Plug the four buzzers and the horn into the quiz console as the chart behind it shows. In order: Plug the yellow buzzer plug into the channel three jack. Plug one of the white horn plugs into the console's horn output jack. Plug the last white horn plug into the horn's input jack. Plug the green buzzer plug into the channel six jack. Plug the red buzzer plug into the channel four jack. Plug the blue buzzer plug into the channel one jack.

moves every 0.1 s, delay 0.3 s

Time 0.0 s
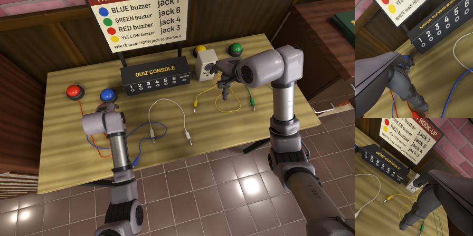C567 R538626338500600500477500597096t515488623i526605624m505606625r484606622l460602603e584631269 L426680328500600500523500403096t515512623i526395624m505394625r484394622l460398603e459643230

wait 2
Rr501490501l500498501
Rr504458494l505476507
Rr505437467l511447495
Rr504448447l512439467
Rr501477457l507461453
Rr500496478l502489465
Rr500499493l499502485
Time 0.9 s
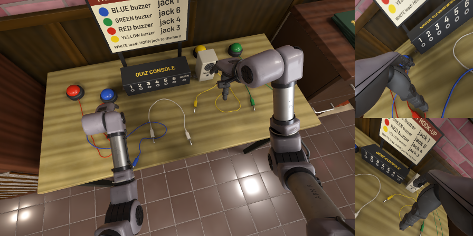C567 R538626338500600500477500597096t515488623i526605624m505606625r489551603l469561606e584631269 L426680328500600500523500403096t515512623i526395624m505394625r484394622l460398603e459643230

Rr500500495l500501494
Rt500503501i500497501m500496500 L498501497
Rt500507501i499493501m500493500r500501498 L494503492500499501500
Rt500510501i499490501m500490500 L487506483499498502500
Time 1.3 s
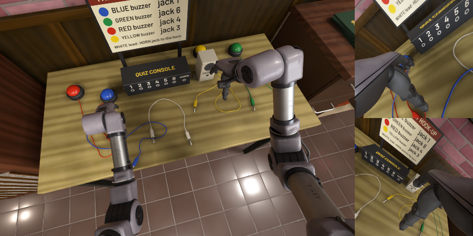C567 R538626338500600500477500597096t515488623i526605624m505606625r489539569l473538563e584631269 L426680328500600500523500403096t515512623i526395624m505394625r484394622l460398603e459643230

Rt500511501i499490500m500489500 L481509473499498504500
Rt500510500i499490500m500489500 L474510462499497505500
Rt500511500i499490500m500489500 L470511452498497507500
Rt500511500i499489500m500489500 L467509444498497508500
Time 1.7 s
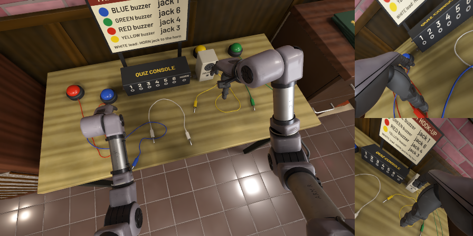C567 R538626338500600500477500597085t515496624i525596626m505598625r489540566l473537560e584631269 L423681323498600499525500403096t515512623i526395624m505394625r484394622l460398603e457646224

Rt500511500i499490500m500489500 L468505439498498509500
Rt500511500i499490500m500489500 L470500436498499510500
Rt500510500i500495500m500495500 L474495434497500511500
Rt500503500i500495500m500495500 L479489437497502510500
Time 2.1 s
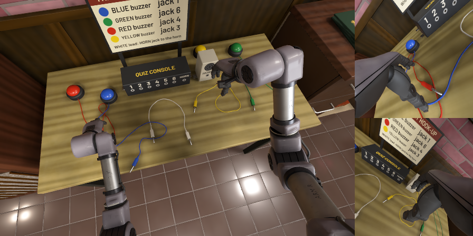C567 R538626338500600500477500597059t515509625i524583626m505584625r489540566l473537560e584631269 L410685303488599498528501404096t515512623i526395624m505394625r484394622l460398603e451651204

Rt500503500i500496500m500496500 L484485441497503510500
Rt500502499i500497499m500498499 L489482448498504509500
Rt501512498i499493499m500494499r500500498l500500498 L495481455498505508500
Rt500501500i500499500m500499500r500500499l500500499 L498481463498505506500
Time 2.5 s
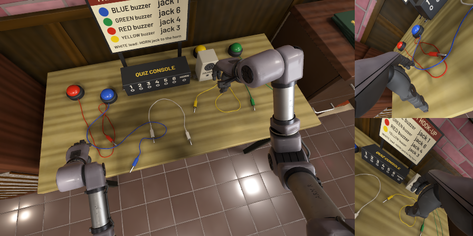C567 R538626338500600500477500597041t515519625i523575626m505575625r489540566l473537560e584631269 L399682276473596495527502404096t515512623i526395624m505394625r484394622l460398603e444651178

Rt500504500i500497500m500497500 L500484472498505505500
Rt499495501i500503501m500502501r500500501l500500501 L501488480498504503500
Ri500502500 L502492487499502502500
L501495494499501501500
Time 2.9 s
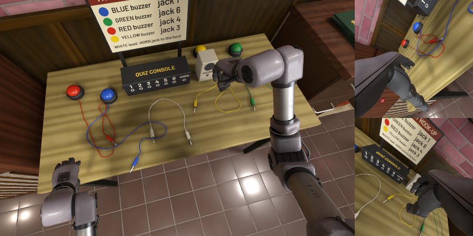C567 R538626338500600500477500597029t516526624i523570625m505571625r489540565l473537559e584631269 L396675260464593495521503402096t515512623i526395624m505394625r484394622l460398603e439646163

Rt500499500m500501500 L501498498
hold
hold
hold
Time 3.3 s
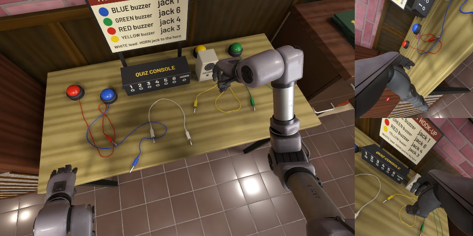C567 R538626338500600500477500597036t515521624i523572625m505572626r489540566l473537559e584631269 L397670254460592495516502401096t515512623i526395624m505394625r484394622l460398603e436643156

hold
R498500500500500501500
R495501499500501504500
R492502498499501507500
R490502496499502509500
R486501496498502512500
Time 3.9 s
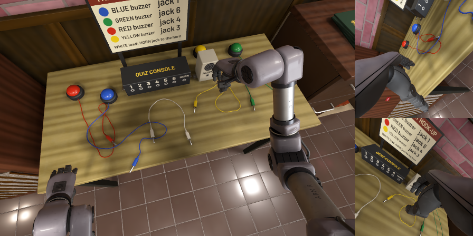C567 R537626338500600500477500597036t515521624i523572625m505573625r489540566l473537559e584631269 L397671254460592495516502401096t515512623i526395624m505394625r484394622l460398603e437643156

R483500495498503514500
R480500493497504517500
R478499490495504520500
R476497489493505524500
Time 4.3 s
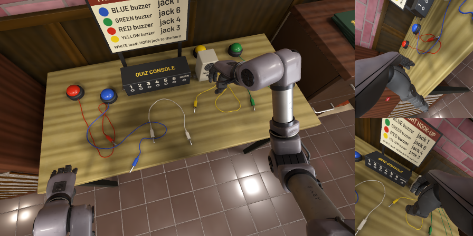C567 R531626337484599498480499598036t515521624i523572625m505573625r489540566l473537559e584632267 L397671254460592495517502401096t515512623i526395624m505394625r484394622l460398603e437643156

R476495488491506526500
R476492487489507529500
R476489485486508531500
R477484485483509534500
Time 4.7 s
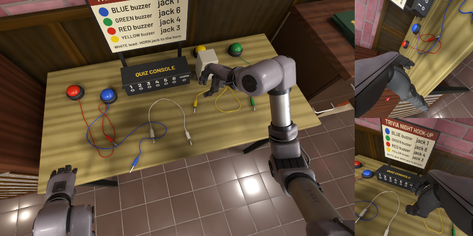C567 R521625332455589493487501599036t515521624i523572625m505573625r489540566l473537559e586635263 L397671254460592495517502401096t515512623i526395624m505394625r484394622l460398603e437643156

R480480485479509536500
R485477487476510538500
R491473489471511541500
R497470491467511543500
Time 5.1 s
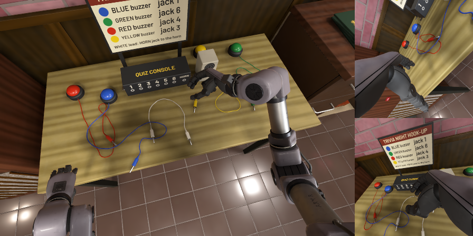C567 R511620327424563486494515599036t515521624i523572625m505573625r489540566l473537559e587637258 L397671254460592495517502401096t515512623i526395624m505394625r484394622l460398603e436643156

R505469496463510544500
R513471502460509545500
R521474508456509546500
R530480513453509547500
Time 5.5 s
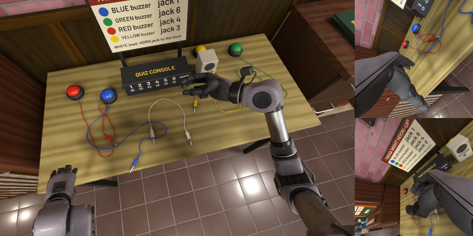C567 R506607322401505486490549587036t515521624i523572625m505573625r489540566l473537559e590640250 L397671254460592495517502401096t515512623i526395624m505394625r484394622l460398603e436643156

R538488519449508549500
R545498524448507550500
R553509529446507554500
R559523531445508556500
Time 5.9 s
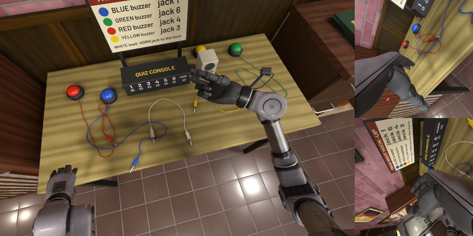C567 R515593326419443516457575550036t515521624i523572625m505573625r489540566l473537559e593642241 L397671254460592495517502401096t515512623i526395624m505394625r484394622l460398603e436643156

R564537532444509558500
R566549530447511556500
R565556527453513551500
R564561524458515545500
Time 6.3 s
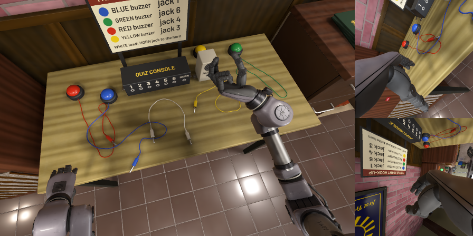C567 R542598341482442580406534504036t515521624i523572625m505573625r489540566l473537559e598642229 L397671254460592495516502401096t515512623i526395624m505394625r484394622l460398603e436643155

R561562521462517538500
R555559516467518528500
R552556513469517521500
R548553509472514514500
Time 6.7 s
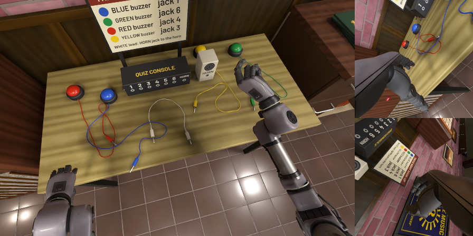C567 R567620352517498599404476516036t515521624i523572625m505573625r489540566l473537559e602640225 L397671254460592495516502401096t515512623i526395624m505394625r484394622l460398603e436643156

R542549505473512510500
R537546501473510507500
R531542497474507506500
R526538492475504506500
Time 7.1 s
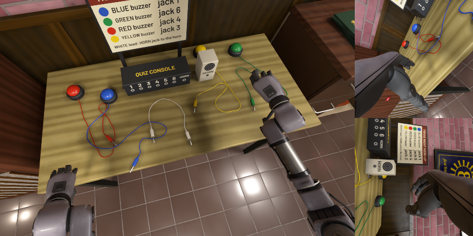C567 R592649357531552580425462554036t515521624i523572625m505573625r489540566l473537559e610635227 L397671254460592495516502401096t515512623i526395624m505394625r484394622l460398603e436643156

R521534487476502506500
R516531483476500507500
R511526481477499508500
R506520480479497508500
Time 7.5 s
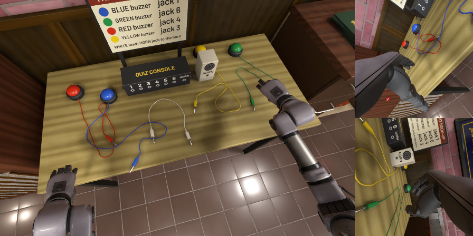C567 R604667353530579553433478571036t515521624i523572625m505573625r489540566l473537559e616630231 L397671254460592495516502401096t515512623i526395624m505394625r484394622l460398603e436643156

R503515479481496508500
R500511479482495508500
R498507479483495509500
R496502481485495509500
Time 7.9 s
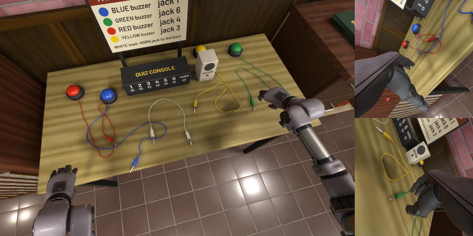C567 R607677345521593529433492574036t515521624i523572625m505573625r489540566l473537559e619625234 L397671254460592495517502401096t515512623i526395624m505394625r484394622l460398603e436643156

R497500482487494509500
R496498483489494508500
R495496484490494508500
R495495486492495507500
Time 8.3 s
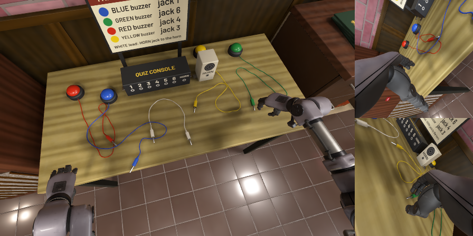C567 R606681335507600505428501569036t515521624i523572625m505573625r489540566l473537559e624619238 L397671254460592495517502401096t515512623i526395624m505394625r484394622l460398603e437643156

R496494489493496506500
R496495491494496506500
R497495493496497505500
R498496494497498504500
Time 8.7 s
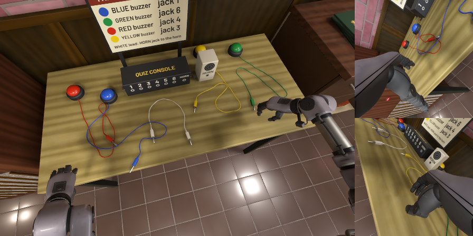C567 R604679328496600493422502563036t515521624i523572625m505573625r489540566l473537559e626616239 L397671254460592495517502401096t515512623i526395624m505394625r484394622l460398603e437643156

R499497495498498502500
hold
R499499500
hold
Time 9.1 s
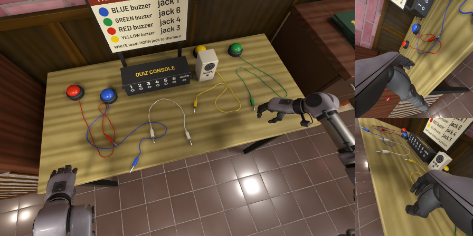C567 R602677325490599487420500560036t515521624i523572625m505573625r489540566l473537559e627614240 L397671254460592495517502401096t515512623i526395624m505394625r484394622l460398603e437643156

hold
hold
B501501505
B503503518
R499500500499500501500 B506506535
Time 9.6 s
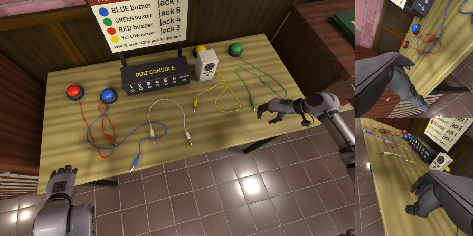C567 R602677325490599487419500559036t515521624i523572625m505573625r489540566l473537559e627614240 L397671254460592495517502401096t515512623i526395624m505394625r484394622l460398603e437643156

B509509550
R499500501500500500500 B511511561
B512512569
B512513574
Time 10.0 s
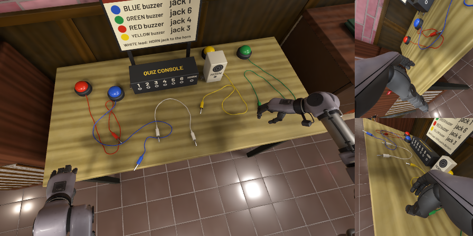C567 R599678332490598485416500555036t515521624i523572625m505573625r489540566l473537559e628615248 L397671251461592493521502402096t515512623i526395624m505394625r484394622l460398603e441643155

B512513573
B511512567
R500500499 B510510557
B508507545
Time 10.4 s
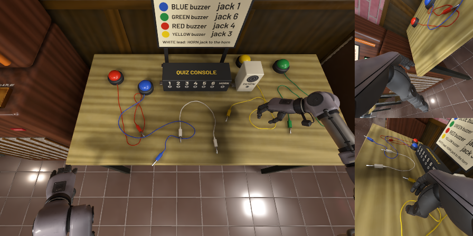C566 R601677334491598485416500555036t515521624i523572625m505573625r489540566l473537559e632614246 L399671253461592493521502402096t515512623i526395624m505394625r484394622l460398603e443643158

B505504529
B502502512
L501501499500500500500
hold
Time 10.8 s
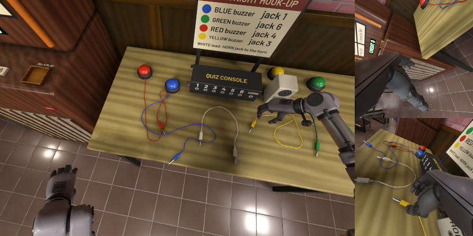C566 R601678325490598486418500557036t515521624i523572625m505573625r489540566l473537559e628616241 L397672249460592494519502402096t515512623i526395624m505394625r484394622l460398603e439644152

L500500500
hold
hold
hold
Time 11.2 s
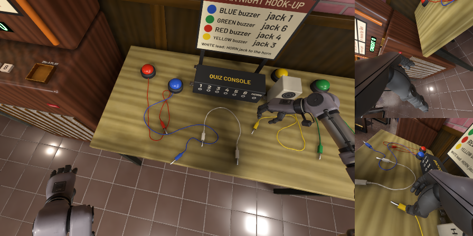C566 R602676323490598486419500558036t515521624i523572625m505573625r489540566l473537559e628613238 L397670250460592495517502402096t515512623i526395624m505394625r484394622l460398603e438642152

R500507500
R500516500
R500528501
R500534501
R499531501500499500500
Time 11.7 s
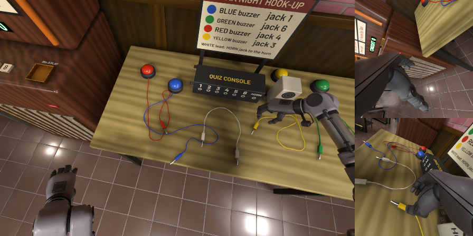C566 R602679323490598486419500558036t515521624i523572625m505573625r489540566l473537559e626616239 L397670250460592495517502402096t515512623i526395624m505394625r484394622l460398603e438642152

R499521500
R500510500
R501503500
hold
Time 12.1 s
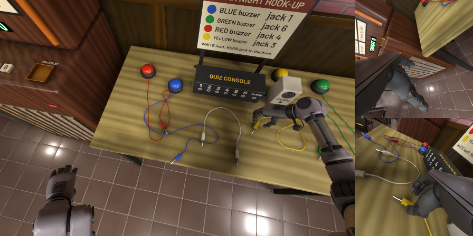C566 R602690323489598486418500558036t515521624i523572625m505573625r489540566l473537559e620622241 L397670250460592495517502402096t515512623i526395624m505394625r484394622l460398603e438642152

hold
R498506500t500502500i500498500m500498500
R497513500t500505500i500495500m500495500
R497515500t500505500m500495500
R498513501t500505500i500495500m500495500
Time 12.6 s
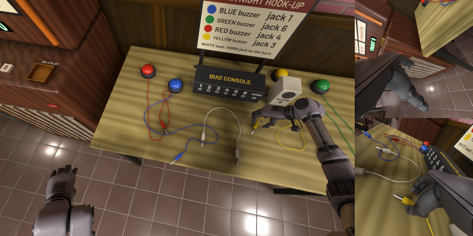C566 R602693323490598486418500557036t515521624i523572625m505572625r489540566l473537559e618624241 L397670250460592495517502402096t515512623i526395624m505394625r484394622l460398603e438642152

R500508501t500504500i500495500m500495500
R500505500t500504500i500495500m500495500
Rt500504500i500495500m500495500
R500502500t500504500i500495500m500495500
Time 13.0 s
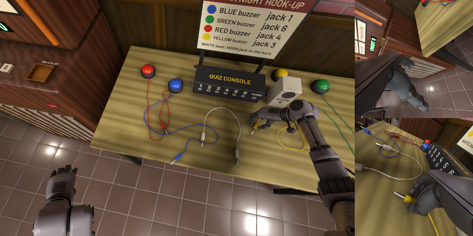C566 R601698323490598486418500557025t515527624i522567625m505567625r489540566l473537559e615627243 L397670250460592495517502402096t515512623i526395624m505394625r484394622l460398603e438642152

Rt500504500i500495500m500495500
Rt500504500i500495500m500494500
Rt500501500i500498500m500499500
Rt501512496i500495498m500495497r500500499l500500499
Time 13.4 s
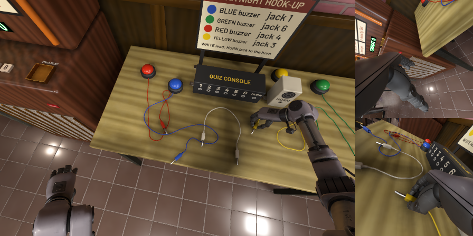C566 R601699323490598486418500557014t515531624i522561625m505561626r489540566l473537559e614627243 L397670250460592495517502402096t515512623i526395624m505394625r484394622l460398603e438642152

Rt502523491i499490495m500490494r500500497l500500497
R500500500500501500500t503530487i499486494m500486493
Rr500500497
R500500500i499485494m500486493r500500497l500500498
R500499500l500500498
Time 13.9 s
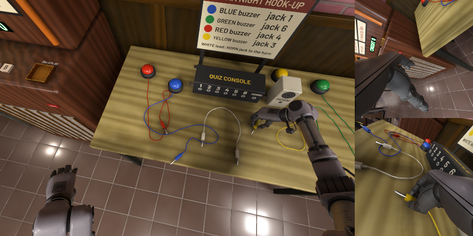C566 R601699323490598486418500558010t515533624i522559625m505559625r489540564l473537558e614627243 L397670250460592495517502402096t515512623i526395624m505394625r484394622l460398603e438642152

R497490501r500500497l500500498
R492481502500503499500r500501497l500500498
R486478503499512498500
R479480504497523497500r500501498l500501498
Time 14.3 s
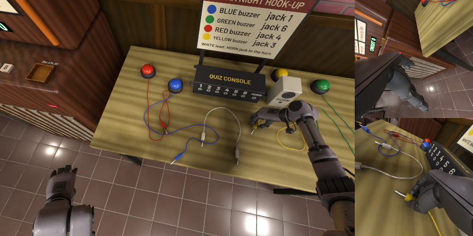C566 R601699323490598486419500558010t515534624i522559625m505559625r489540561l473537555e614627243 L397670250460592495517502402096t515512623i526395624m505394625r484394622l460398603e438642152

R475483505496531497500
R473486506496537497500r500501498
R474490506495539497500l500501499
R474492507494539498500
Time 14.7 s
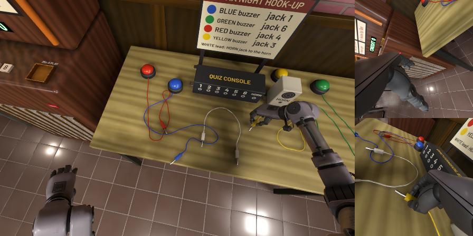C566 R596691324491598485429504571010t515534624i522559625m505559625r488541558l473538553e618626237 L397670250460592495517502402096t515512623i526395624m505394625r484394622l460398603e438642152

R473493509494540499500
R474495509494540499500
R474496508493539500500r500501500l500501499
R474497509493540501500
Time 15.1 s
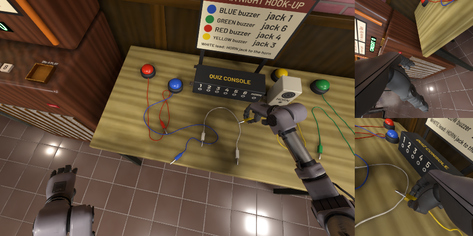C566 R585686327486598484475512596010t515534624i522559625m505559625r488542556l473539552e609635231 L397670250460592495517502402096t515512623i526395624m505394625r484394622l460398603e438642152

R474498510493540502500
R474500510493540503500
R474501510494539504500
R474501510495539504500
